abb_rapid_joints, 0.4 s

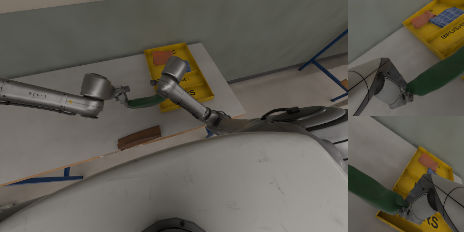R joints 21 13 -35 128 9 -115 51, 498 -98 932, -20 8 -98, 98 -4 -20, 0, tips 17 39 135, 19 53 135, 7 48 68, -12 46 60. L joints 89 54 -118 134 35 -59 120, 504 116 931, -21 -6 -98, -98 3 21, 0, tips 16 -37 135, 19 -53 135, 7 -49 68, -11 -47 60. Torso joints 785. Base. Camera 114 -19 1462, 41 -14 -90, -31 -95 0
T_ROB_R: MoveAbsJ [21.1,13.2,-34.8,128.1,9.0,-115.1,50.5], vmax, fine, tool0;
T_ROB_R: g_MoveTo 0.0;
T_ROB_R: Set_thumb [16.5,38.6,134.5];
T_ROB_R: Set_index [18.6,53.5,135.1];
T_ROB_R: Set_middle [6.6,48.3,68.0];
T_ROB_R: Set_ring [-11.6,46.4,59.9];
T_ROB_L: MoveAbsJ [88.8,53.9,-117.9,133.6,34.6,-59.1,119.6], vmax, fine, tool0;
T_ROB_L: g_MoveTo 0.0;
T_ROB_L: Set_thumb [16.3,-37.3,134.6];
T_ROB_L: Set_index [18.7,-52.8,134.9];
T_ROB_L: Set_middle [6.5,-48.6,67.8];
T_ROB_L: Set_ring [-10.7,-46.9,60.1];
Set_torso [784.7];
Set_base [0.0,0.0,0.0];

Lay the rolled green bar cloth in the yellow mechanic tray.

T_ROB_R: MoveAbsJ [21.1,13.2,-34.8,128.1,9.1,-115.2,50.5], vmax, fine, tool0;
T_ROB_R: g_MoveTo 0.1;
T_ROB_R: Set_thumb [22.5,81.4,110.7];
T_ROB_R: Set_index [27.7,11.6,107.1];
T_ROB_R: Set_middle [6.6,48.1,68.2];
T_ROB_R: Set_ring [-11.6,46.5,59.8];
T_ROB_L: MoveAbsJ [88.8,54.0,-117.9,133.7,34.6,-59.0,119.5], vmax, fine, tool0;
T_ROB_L: Set_thumb [22.2,-81.6,111.6];
T_ROB_L: Set_index [27.3,-11.9,106.9];
T_ROB_L: Set_middle [6.5,-48.1,68.2];
T_ROB_L: Set_ring [-10.7,-47.0,60.1];
Set_base [0.2,-9.3,0.0];
